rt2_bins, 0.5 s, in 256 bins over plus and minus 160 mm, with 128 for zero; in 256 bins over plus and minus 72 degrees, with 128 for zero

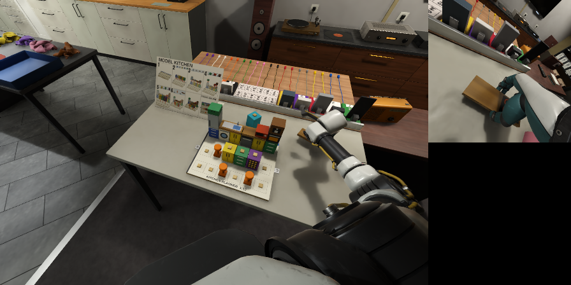R 363 -703 55, 0 0 -100, 39 -92 0, 47, tips 15 17 124, 24 79 125, 6 79 125, -10 41 57, -22 42 51. Base. Head -24 50. Camera 60 -37 695, 58 -26 -77, -41 -91 0

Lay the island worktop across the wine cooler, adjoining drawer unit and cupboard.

0 96 180 136 127 128 79 168 128 128 128 128 128 128 128 128 128 128 129 127 128 128 128 128 128 128 128 128
